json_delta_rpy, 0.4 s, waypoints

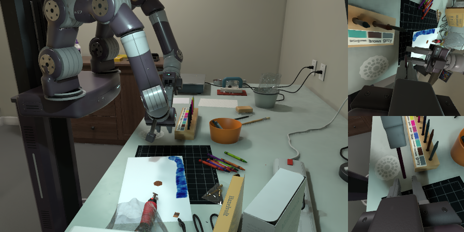R 380 -127 66, 0 71 -70, 100 0 -1, 30. L 381 -55 123, 0 -71 -70, 0 -70 71, 7. Base. Camera 539 -1031 442, -13 93 -34, 99 13 -1

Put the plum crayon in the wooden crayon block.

{"right": {"position": {"x": -0.3, "y": -18.6, "z": 5.3}}, "left": {"position": {"x": 12.2, "y": 37.8, "z": 10.6}, "rotation": {"roll": 10.8, "pitch": 0.3, "yaw": 0.1}, "grip": 0.04}, "base": {"forward": -0.1, "left": 0.1, "turn_left": 0.0}}
